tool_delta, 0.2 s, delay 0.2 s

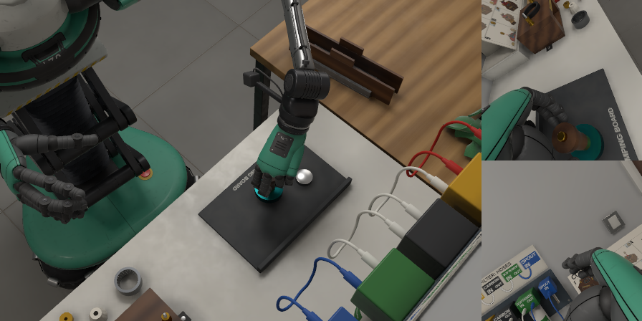R -217 716 382, 99 12 0, 4 -33 -94, 96, tips 15 -12 123, 21 106 124, 4 106 125, -13 107 122, -28 104 102. L 61 1039 541, 4 100 8, 47 -9 88, 46, tips 15 -16 124, 23 -77 125, 6 -77 126, -10 -41 65, -22 -39 60. Base. Camera 1128, 0 88 48, 100 0 0

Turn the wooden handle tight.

R500500499500500500500 L501499499502506416499t500500500i500500500m500500500r500501501l500500500 B500500500
